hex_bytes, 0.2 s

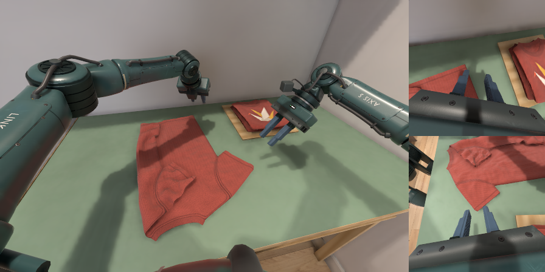R 192 318 383, -59 79 -18, -38 -7 92, 29. L -25 314 630, 14 82 56, 97 0 -23, 36. Base. Head 11 39. Camera 440, 0 63 78, 100 0 0

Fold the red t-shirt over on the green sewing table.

8138228FB8188208239F27C97518D388F83B74EAC8800800800800800
